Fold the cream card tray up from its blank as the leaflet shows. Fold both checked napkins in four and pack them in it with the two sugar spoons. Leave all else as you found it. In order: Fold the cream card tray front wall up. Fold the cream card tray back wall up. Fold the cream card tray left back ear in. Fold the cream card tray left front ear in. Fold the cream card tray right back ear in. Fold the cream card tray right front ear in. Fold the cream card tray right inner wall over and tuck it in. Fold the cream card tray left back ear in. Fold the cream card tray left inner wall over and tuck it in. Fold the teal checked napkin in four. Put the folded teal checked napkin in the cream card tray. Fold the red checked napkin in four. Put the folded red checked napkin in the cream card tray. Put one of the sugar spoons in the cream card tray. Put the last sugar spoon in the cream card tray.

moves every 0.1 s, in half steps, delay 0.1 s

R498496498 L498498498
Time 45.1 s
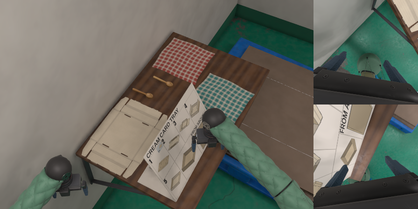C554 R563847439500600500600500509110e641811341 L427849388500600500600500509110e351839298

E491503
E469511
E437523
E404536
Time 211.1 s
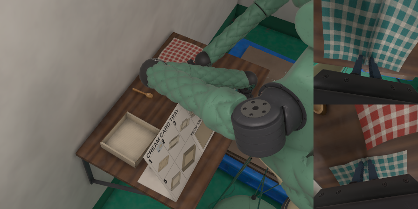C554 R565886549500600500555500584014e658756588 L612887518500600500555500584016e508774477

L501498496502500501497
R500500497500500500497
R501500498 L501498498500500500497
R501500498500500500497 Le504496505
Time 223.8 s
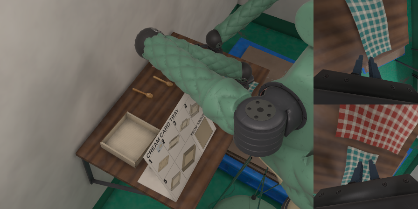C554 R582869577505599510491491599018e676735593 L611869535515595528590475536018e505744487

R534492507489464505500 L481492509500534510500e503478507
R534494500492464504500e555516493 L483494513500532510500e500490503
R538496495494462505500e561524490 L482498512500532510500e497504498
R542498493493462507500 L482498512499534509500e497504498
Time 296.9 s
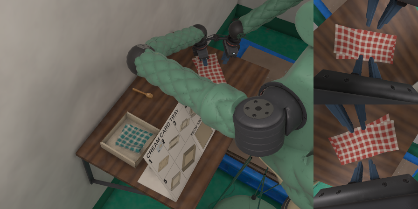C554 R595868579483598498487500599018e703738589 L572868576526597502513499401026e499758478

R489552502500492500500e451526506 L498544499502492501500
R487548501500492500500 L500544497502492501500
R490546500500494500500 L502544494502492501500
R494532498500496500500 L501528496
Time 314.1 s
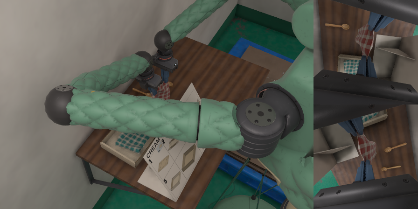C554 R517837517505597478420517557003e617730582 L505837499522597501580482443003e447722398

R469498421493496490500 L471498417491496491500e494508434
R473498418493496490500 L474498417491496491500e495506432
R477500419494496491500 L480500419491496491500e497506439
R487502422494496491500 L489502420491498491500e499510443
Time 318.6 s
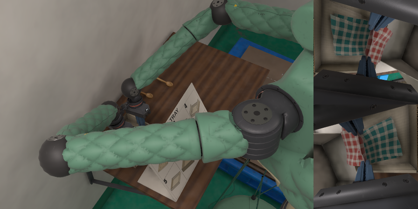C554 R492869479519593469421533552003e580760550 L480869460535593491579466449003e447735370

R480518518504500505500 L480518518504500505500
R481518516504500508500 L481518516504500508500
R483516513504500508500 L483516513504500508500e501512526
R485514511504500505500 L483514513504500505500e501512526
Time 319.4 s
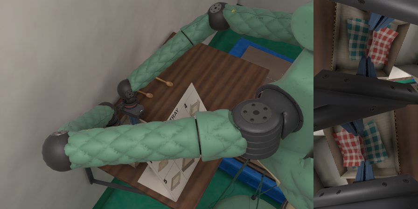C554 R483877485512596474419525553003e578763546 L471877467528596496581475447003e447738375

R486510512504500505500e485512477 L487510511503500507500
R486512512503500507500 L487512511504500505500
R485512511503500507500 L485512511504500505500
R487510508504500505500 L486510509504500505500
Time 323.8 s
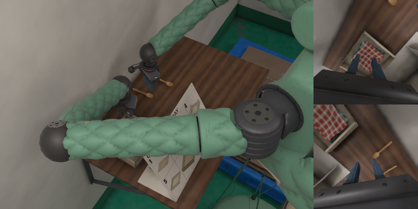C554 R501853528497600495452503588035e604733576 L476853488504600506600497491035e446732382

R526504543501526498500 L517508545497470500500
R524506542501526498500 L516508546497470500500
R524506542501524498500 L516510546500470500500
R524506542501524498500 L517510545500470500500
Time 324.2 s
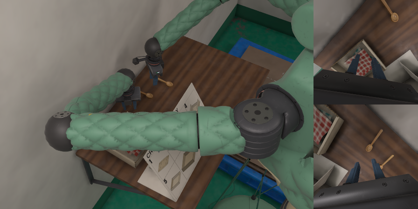C554 R506854538497600496470503595035e611734579 L479855498503600504599497514035e447737391

R524504542501526498500e514510505 L518508547499470502500e511518563
R524504542501526498500 L518506547497472500500
R524504542503526500500 L518508547497472500500
R526506543501526498500 L516510546498470499500
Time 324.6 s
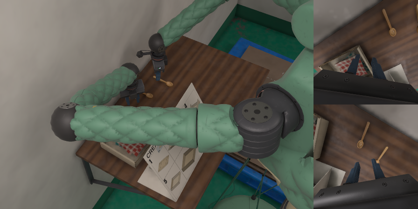C554 R510856547498600497489503599035e616734582 L482857508502600503594497535035e449740402

R524506542501524498500 L516508546500470500500
R522506541501524498500e509514501 L516508546499470502500
R524506542501526498500e510508503 L516508546499470502500
R524504545503526500500 L518508547499470502500
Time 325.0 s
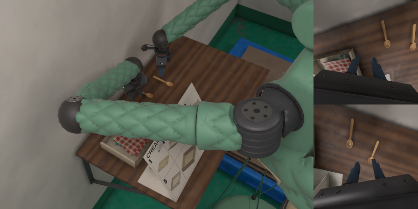C554 R515858556498600498507502600035e621734584 L485860519501600503584498555035e452744412

R526506543503526500500 L519508546500470500500e522522558
R524504542500526500500 L518508547498470499500
R524504542500526500500 L516508546497470500500
R524506542501526498500 L516508546499470502500
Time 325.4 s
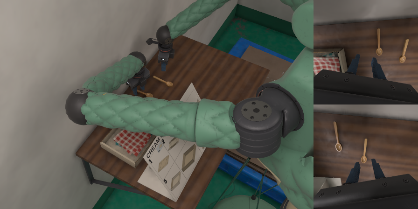C554 R519859565499600499526501596035e626735586 L488863529501600501569498572035e456747422

R523506539501524498500 L516508546500472500500
R525506540501524498500e507514500 L517510545498472499500
R522504538501524498500 L515508541499472502500
R512502524501516498500 L510502527499482502500
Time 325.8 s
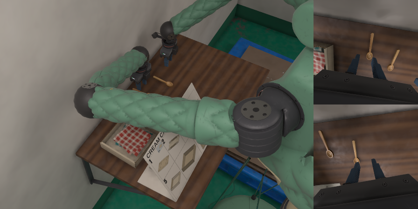C554 R524861575500600500544500590035e630735587 L491865539501600500552499585035e461752431

L504498508500494500500
R502496497
hold
hold
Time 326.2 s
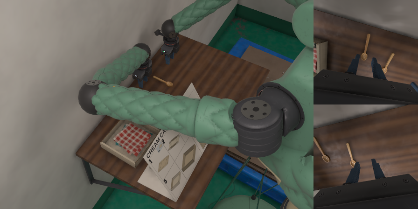C554 R525862577500600500548500588035e631735587 L492866541501600500548500588035e461752432

hold
R500498497 L500498497
R499498494 L501498496
L501498496
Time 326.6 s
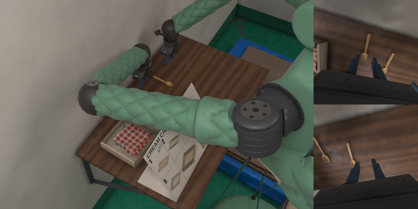C554 R525862576500600500548500588035e630735587 L492866541501600500548499588035e461752431

hold
hold
L498516499500498500500e514516518
L497538500e521528522
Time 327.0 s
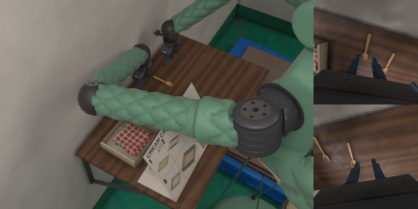C554 R525862576500600500548500588035e630735587 L491866541501600500548499588035e462752432

L499548502500498500500
L498546503502496501500
R501496498 L495544504502496501500
L497544500
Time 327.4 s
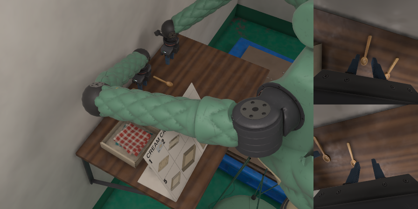C554 R525862576500600500548500588035e630735587 L491876542501600500546499589035e465759434

L500536500
L501526498e521524522
L501520498
L500516500
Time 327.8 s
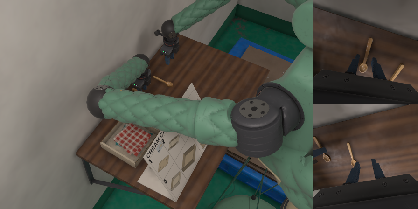C554 R525862576500600500548500588035e630735587 L490884542501600500545499589035e467763435

L502510497
hold
hold
hold
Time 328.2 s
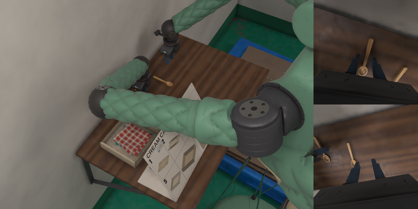C554 R525862576500600500548500588035e630735587 L490886542501600500545499589035e468764436

L500496497500498500496
hold
L501498498500500500500
L501498498500500500496
hold
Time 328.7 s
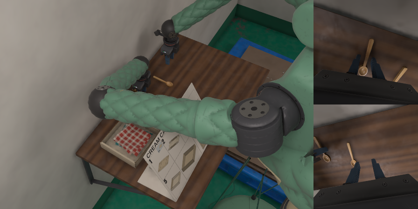C554 R525862576500600500548500588035e630735587 L490887542501600500545499589027e468764436

L501496498500500500496
hold
L501496498500500500496
hold
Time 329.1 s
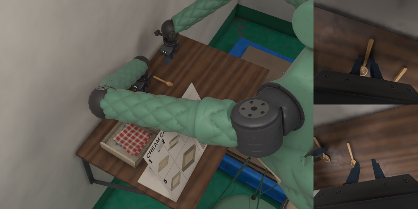C554 R525862576500600500548500588035e630735587 L490886542501600500545499590019e468764436

L501498498500500500496
hold
L502496497500500500496
hold
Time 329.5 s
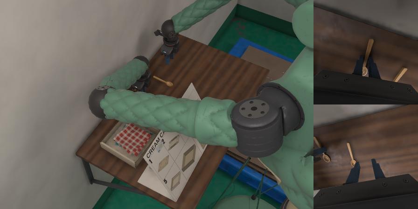C554 R525862576500600500548500588035e630735587 L490887542501600500544499590011e468764436

L501496498502500501497
hold
hold
hold
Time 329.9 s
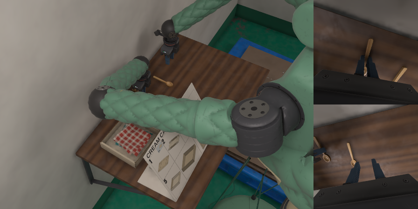C554 R525862576500600500548500588035e630735587 L490886542501600501544499590009e468764435

L501498498500500500497
hold
hold
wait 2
L502482497
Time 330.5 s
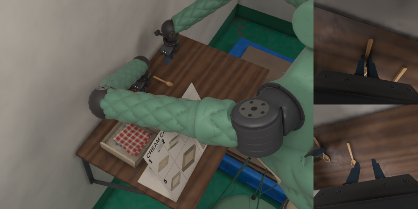C554 R525862576500600500548500588035e630735587 L490886542501600501544499590009e468764436

L504468495
L504458491500502500500
L505454484e491480499
L506448472500502500500
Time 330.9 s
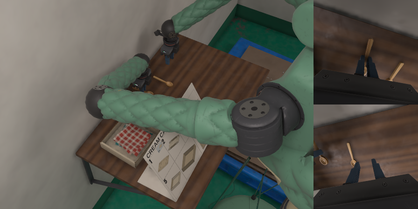C554 R525862576500600500548500588035e630735587 L491879540501600501545499589009e465759433

L507444460
R501498496500502500500 L504446446500502500500
R499500492 L503452438500502500500
R495504486 L497464429e477480454
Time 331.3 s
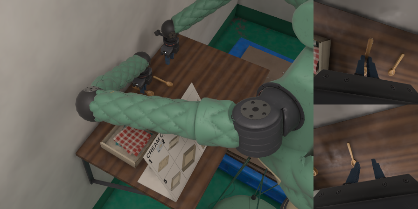C554 R525862576500600500549500587035e630735587 L492869530501600501547499588009e458752423

R490508483 L492476423498502499500e478482449
R490510480 L487488416498504499500e479488443
R489510477500502500500 L483496414
R488510476 L482496413
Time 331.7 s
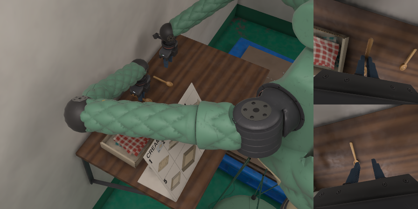C554 R522864572501600500549500587035e627737585 L489866513501600501548499588009e452748408

R489512475 L484498409500502500500
R490514476 L485498412e487492436
R491514479502502501500 L485498412499502502500e489488440
R495516484 L484498417497502500500e492492443
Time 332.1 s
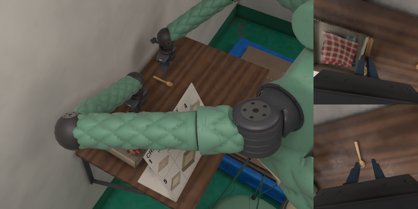C554 R519868567500600500550500587035e623740584 L485866495500600501549499587009e449745391

R495518486 L484502419498502499500e495496442
R495522486 L484506427500502500500e497498446
R494522488 L481508434500502500500e500502456
R495522489500502500500 L481512437e500500458
